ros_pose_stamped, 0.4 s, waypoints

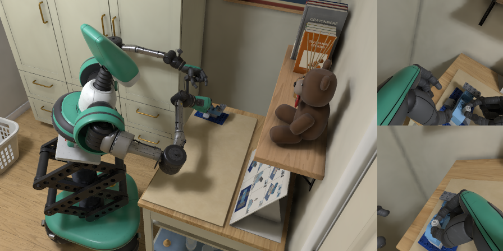R 612 104 89, 31 69 -65, 91 -41 0, 3, tips 16 33 124, 17 57 125, 6 45 63, -10 43 56, -22 42 51. L 607 202 134, 21 -80 -56, -96 -26 1, 28, tips 15 -17 124, 15 -76 125, 7 -44 74, -10 -40 66, -21 -39 60. Base. Camera 219 -1163 1057, 18 74 -65, 98 -20 5
right_pose: {position: {x: 0.6124, y: 0.1040, z: 0.0891}, orientation: {x: -0.763, y: -0.494, z: -0.352, w: 0.226}}
right_gripper: {position: 0.0033}
right_thumb: {thumb_x: 0.0164, thumb_y: 0.0327, thumb_z: 0.1240}
right_index: {index_x: 0.0173, index_y: 0.0569, index_z: 0.1253}
right_middle: {middle_x: 0.0065, middle_y: 0.0452, middle_z: 0.0629}
right_ring: {ring_x: -0.0104, ring_y: 0.0427, ring_z: 0.0560}
right_little: {little_x: -0.0220, little_y: 0.0422, little_z: 0.0511}
left_pose: {position: {x: 0.6070, y: 0.2018, z: 0.1339}, orientation: {x: 0.704, y: -0.535, z: 0.369, w: 0.287}}
left_gripper: {position: 0.0279}
left_thumb: {thumb_x: 0.0150, thumb_y: -0.0171, thumb_z: 0.1245}
left_index: {index_x: 0.0150, index_y: -0.0761, index_z: 0.1251}
left_middle: {middle_x: 0.0066, middle_y: -0.0439, middle_z: 0.0741}
left_ring: {ring_x: -0.0098, ring_y: -0.0403, ring_z: 0.0657}
left_little: {little_x: -0.0210, little_y: -0.0388, little_z: 0.0596}
base: {forward: 0.0000, left: 0.0000, turn_left: 0.000}

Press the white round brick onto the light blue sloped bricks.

right_pose: {position: {x: 0.6123, y: 0.1038, z: 0.0799}, orientation: {x: -0.762, y: -0.496, z: -0.353, w: 0.222}}
right_gripper: {position: 0.0000}
right_thumb: {thumb_x: 0.0188, thumb_y: 0.0567, thumb_z: 0.1150}
right_index: {index_x: 0.0204, index_y: 0.0340, index_z: 0.1145}
right_middle: {middle_x: 0.0065, middle_y: 0.0452, middle_z: 0.0628}
right_ring: {ring_x: -0.0106, ring_y: 0.0430, ring_z: 0.0558}
right_little: {little_x: -0.0217, little_y: 0.0422, little_z: 0.0512}
left_pose: {position: {x: 0.6075, y: 0.2019, z: 0.1336}, orientation: {x: 0.704, y: -0.535, z: 0.368, w: 0.287}}
left_gripper: {position: 0.0282}
left_thumb: {thumb_x: 0.0152, thumb_y: -0.0169, thumb_z: 0.1245}
left_middle: {middle_x: 0.0066, middle_y: -0.0439, middle_z: 0.0742}
left_ring: {ring_x: -0.0098, ring_y: -0.0401, ring_z: 0.0654}
left_little: {little_x: -0.0216, little_y: -0.0389, little_z: 0.0599}
